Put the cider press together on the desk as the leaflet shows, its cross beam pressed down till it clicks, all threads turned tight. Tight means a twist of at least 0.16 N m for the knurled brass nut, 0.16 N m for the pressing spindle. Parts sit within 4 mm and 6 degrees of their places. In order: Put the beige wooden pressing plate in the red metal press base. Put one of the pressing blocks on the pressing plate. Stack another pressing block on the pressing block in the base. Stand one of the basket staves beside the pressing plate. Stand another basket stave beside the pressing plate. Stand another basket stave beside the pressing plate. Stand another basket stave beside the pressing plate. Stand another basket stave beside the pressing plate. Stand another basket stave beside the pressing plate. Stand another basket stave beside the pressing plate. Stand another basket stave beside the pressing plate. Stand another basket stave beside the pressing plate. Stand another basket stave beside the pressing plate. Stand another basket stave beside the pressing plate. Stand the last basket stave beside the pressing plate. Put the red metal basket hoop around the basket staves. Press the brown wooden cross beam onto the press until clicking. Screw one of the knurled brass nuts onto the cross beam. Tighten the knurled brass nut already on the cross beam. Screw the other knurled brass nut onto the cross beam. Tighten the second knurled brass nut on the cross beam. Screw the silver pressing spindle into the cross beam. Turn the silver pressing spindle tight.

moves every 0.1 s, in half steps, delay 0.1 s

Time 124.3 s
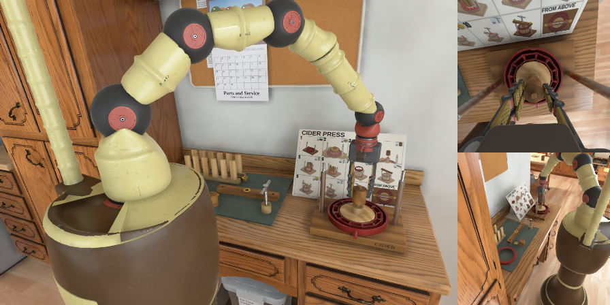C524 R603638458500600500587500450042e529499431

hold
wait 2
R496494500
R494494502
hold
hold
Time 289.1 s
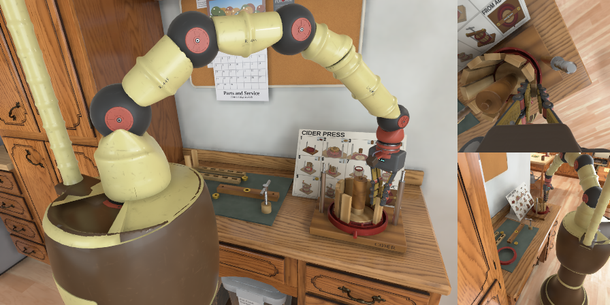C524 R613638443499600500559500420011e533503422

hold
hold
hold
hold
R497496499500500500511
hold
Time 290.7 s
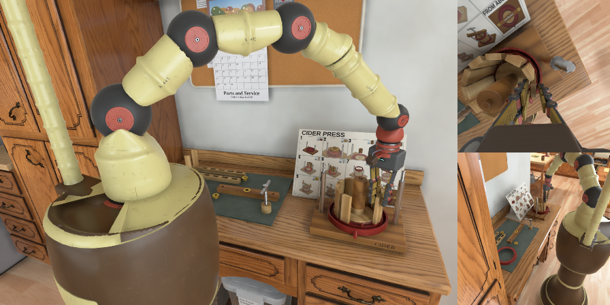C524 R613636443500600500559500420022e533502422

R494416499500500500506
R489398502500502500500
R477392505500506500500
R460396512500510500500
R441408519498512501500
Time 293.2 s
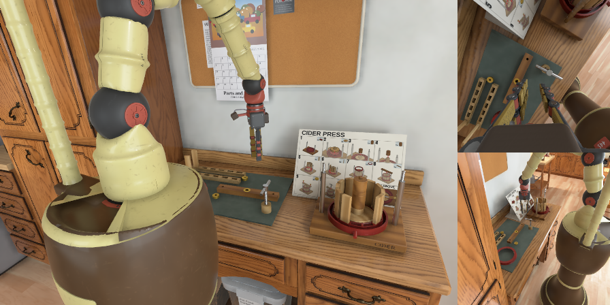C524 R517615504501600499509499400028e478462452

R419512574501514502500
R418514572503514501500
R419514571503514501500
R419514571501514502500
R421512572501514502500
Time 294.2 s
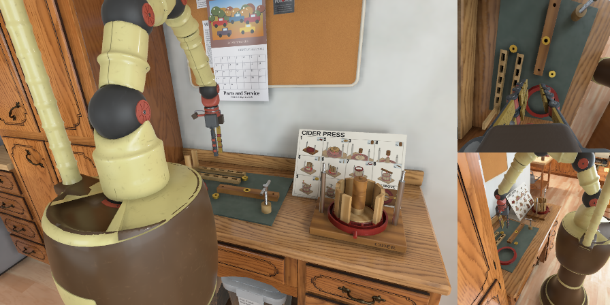C524 R473624544501600499484499401028e456474476

R421514572501514502500
R421514572503514501500
R419514571503514501500
R419514571503514501500
R423516569501514502500
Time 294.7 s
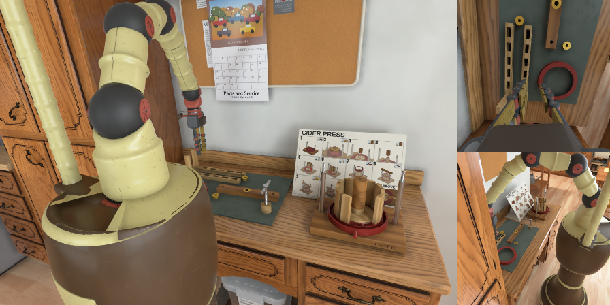C524 R451628564501600499471499404028e444485487

R426518566501512502500
R435518558503512501500
R447518546503510501500
R465514530503506501500
R479510516504504502500
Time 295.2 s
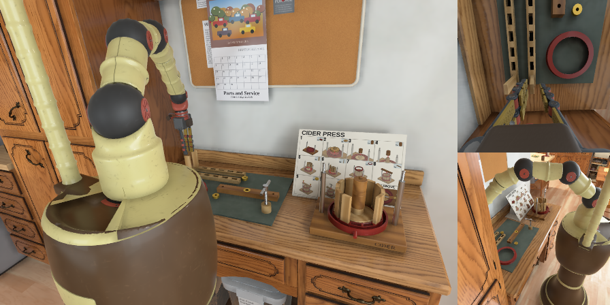C524 R434634580501600499461499408028e434498496

R492506505
hold
R499496498500500500500
hold
R501496497
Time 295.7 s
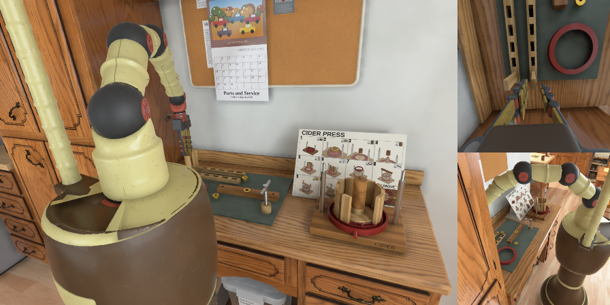C524 R431636582501600500460500408028e433502497

hold
hold
hold
R504496495
R506496494
hold
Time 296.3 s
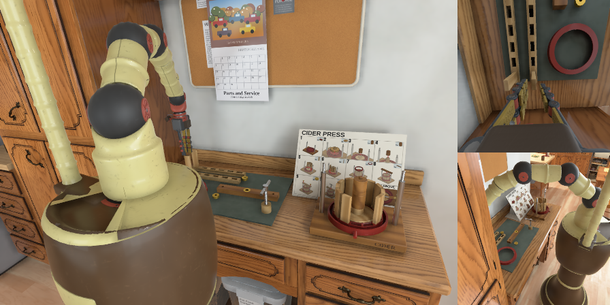C524 R432636581501600500460500408028e433502497

hold
hold
R499510498501500502500
R499524498
R501536497
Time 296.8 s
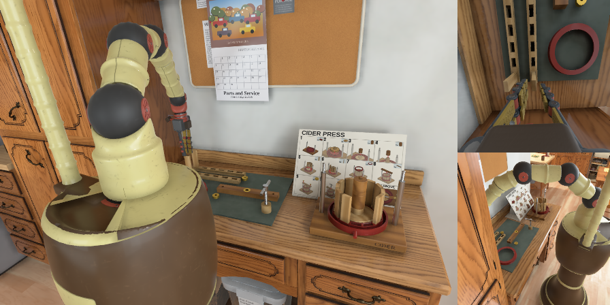C524 R432636581500600500460500408028e433502498

R502536499
R501528497
R501516494
R501502497
hold
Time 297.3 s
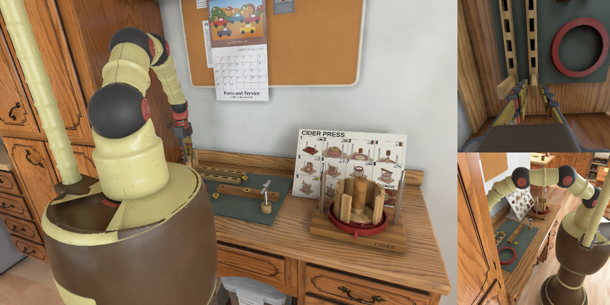C524 R432646582500600500460500408028e433508500

R501496497500500500479
hold
hold
hold
hold
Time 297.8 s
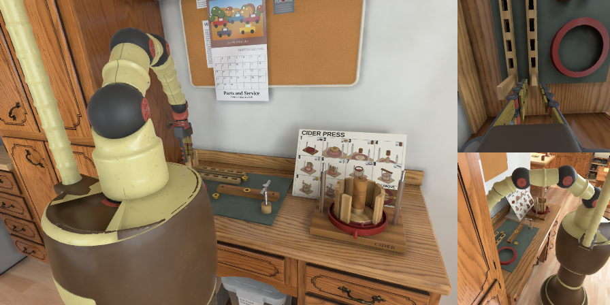C524 R432646582500600500460500408028e433509500

hold
hold
hold
hold
R501496497500500500496
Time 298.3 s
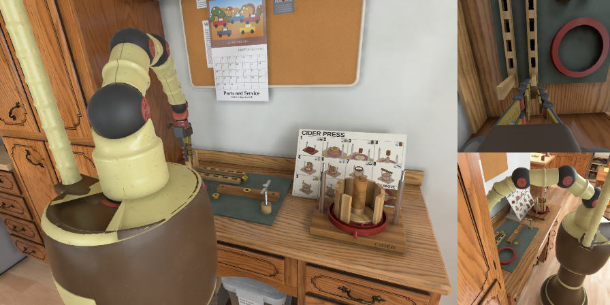C524 R432646582500600500460500408011e433509500

R501492497
R501476497
R501460494
R510450486
R523452473
R543456456500496500500
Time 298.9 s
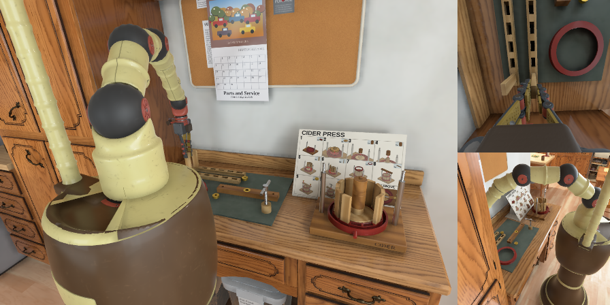C524 R433640581500600500460500408011e434503498

R559462441500494500500
R572466430500494500500
R577466424500494500500
R578468421498492501500
R577470420497492499500
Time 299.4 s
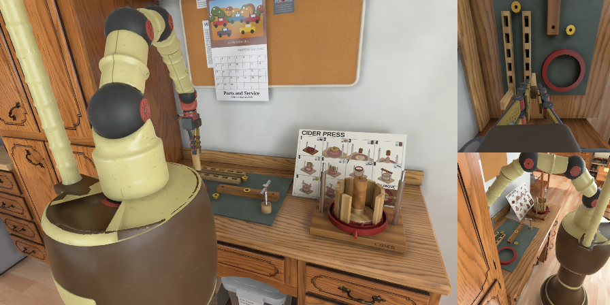C524 R449630566500600501464501407011e443488489

R578472421499494498500
R578472421499494498500
R578472421497492499500
R578472421497492499500
R578472421499494498500
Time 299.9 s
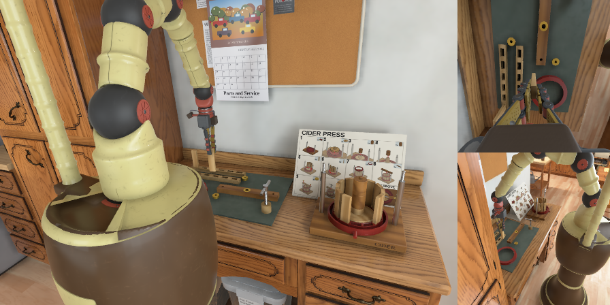C524 R469624545499600501470501404011e454475477

R580472420499494498500
R580474420500492500500
R578474421498492501500
R578474421497494499500
R579472423499494498500
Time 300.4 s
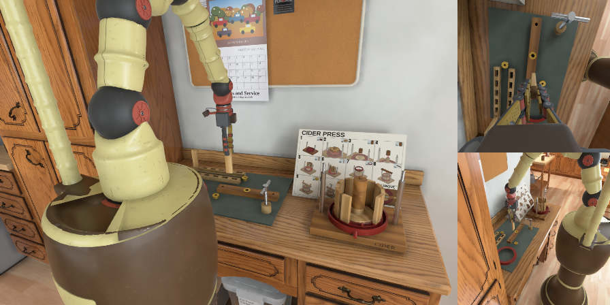C524 R490618525499600501477501403011e465466464

R578474421499492498500
R578474421499492498500
R581472422499494498500
R581472422499494498500
R581472422499494498500
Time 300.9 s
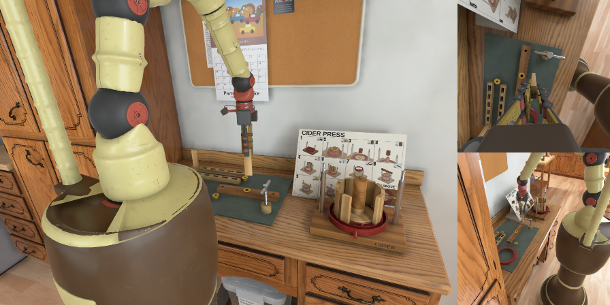C524 R511611504499600501483501401011e474459451

R578474421497492499500
R580474425499492498500
R580474425499494498500
R582474424499494498500
R583474425499492498500
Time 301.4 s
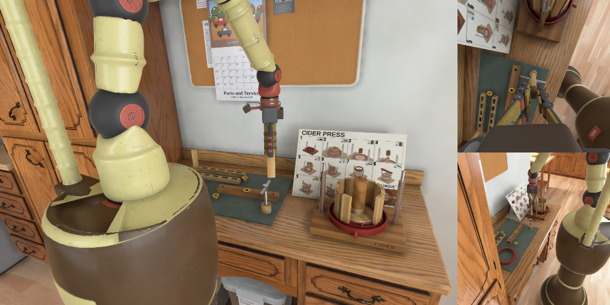C524 R532605484499600501489501401011e482456438

R585474429499492498500
R584472432499494498500
R585472433497494499500
R587474435497492499500
R590474437499492498500
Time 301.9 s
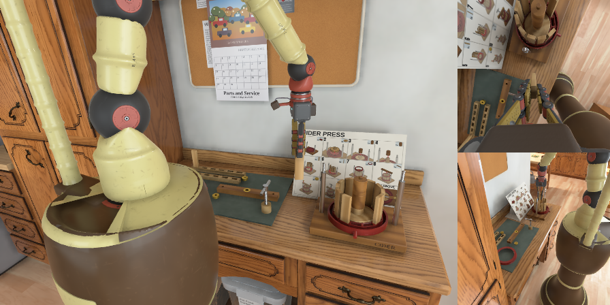C524 R552600467499600501495501400011e490455428

R591474439499494498500
R593474445499494498500
R595476451499492498500
R596484457499492498500
R594498461501494497500
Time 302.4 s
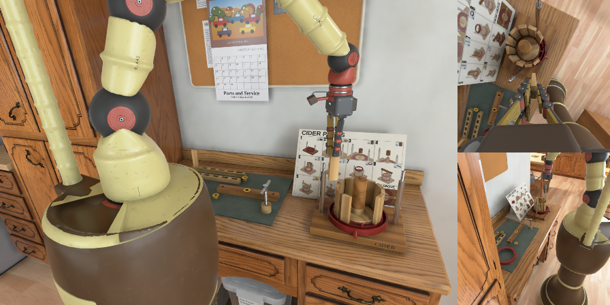C524 R579593450499600500502500400011e502459421

R585526466501494497500
R572554471501494497500
R553580478499494498500
R535596485500494496500
R518602491500494496500
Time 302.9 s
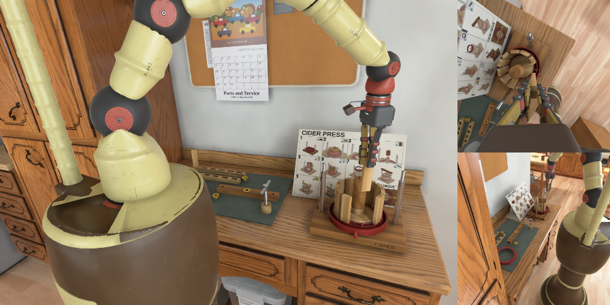C524 R600601442498600501508501400011e518474419

R507598496
R502584499
R500566500
R496544500
R496526500
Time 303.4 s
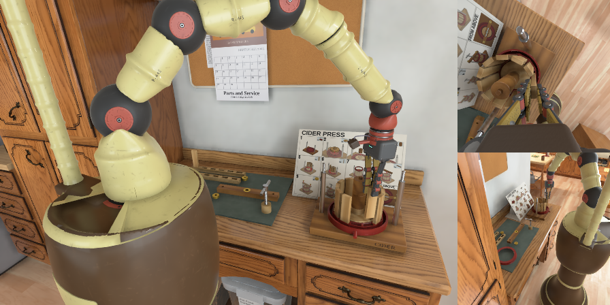C524 R605627440499600500511500401011e527489420

R496510500
R496504500
hold
hold
hold
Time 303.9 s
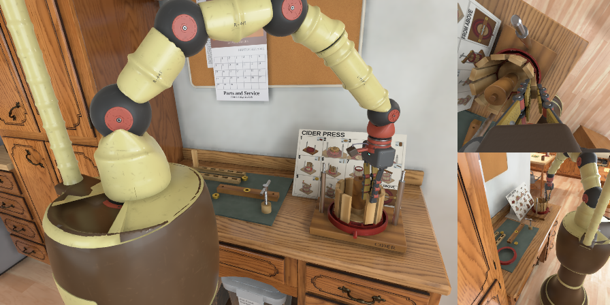C524 R604632440500600500511500401011e528492420

hold
hold
R496496500
R492496503
hold
hold
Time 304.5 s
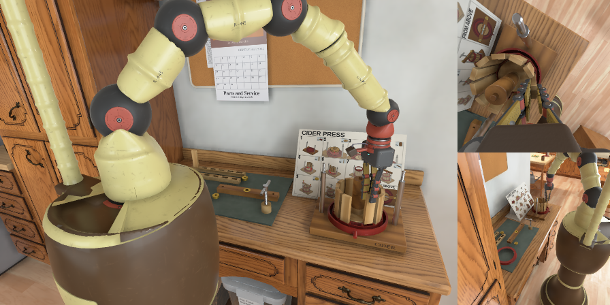C524 R604632440500600500511500401011e528492420

hold
hold
R499498498
R501502497
R501506497
R499506498
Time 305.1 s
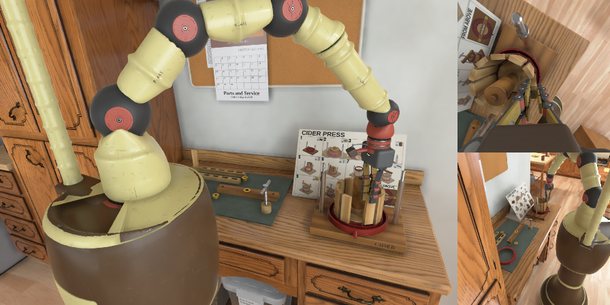C524 R604633440500600500511500401011e528493420

R497506499
R496508500
R496508500
R496508500
R496508498
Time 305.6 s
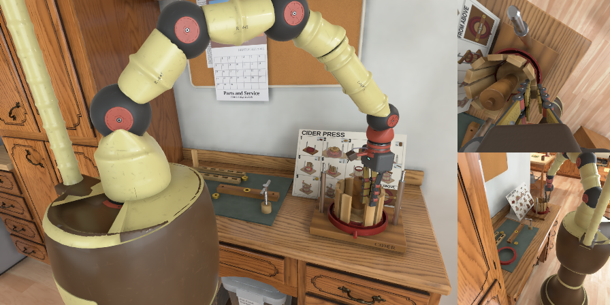C524 R604636440500600500511500401011e529495421

R496508498
R497506499
R497504499
hold
hold
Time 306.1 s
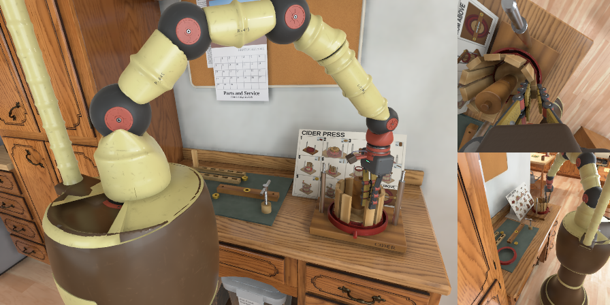C524 R604638440500600500511500401011e530496421

R497496499
hold
hold
hold
hold
hold
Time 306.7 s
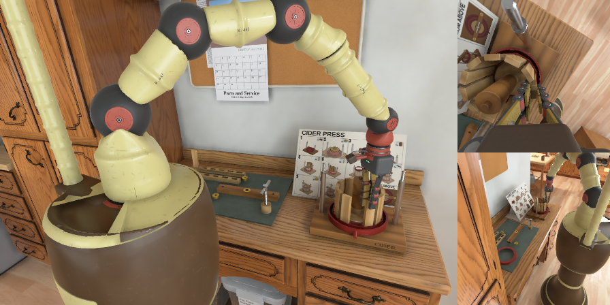C524 R604638440500600500511500401011e530496421

hold
hold
R497496499500500500511
hold
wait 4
R497492499
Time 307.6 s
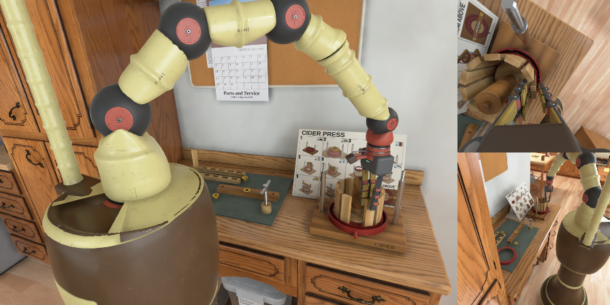C524 R604638440500600500511500401022e530496421

R497478499
R496460500500500500506
R488440500500498500500
R473432503500494500500
R445438507500484500500
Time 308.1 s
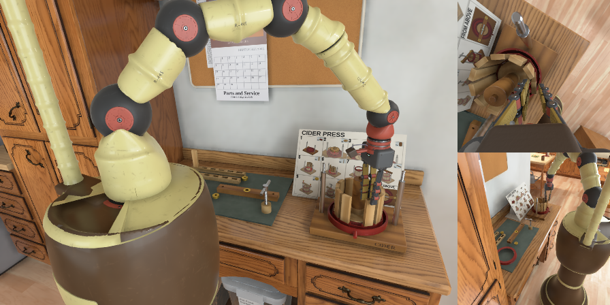C524 R603631440500600500511500401022e527491420

R414456510498472501500
R394474513498466501500
R389486516501464502500
R386496519501464502500
R388500522501464502500
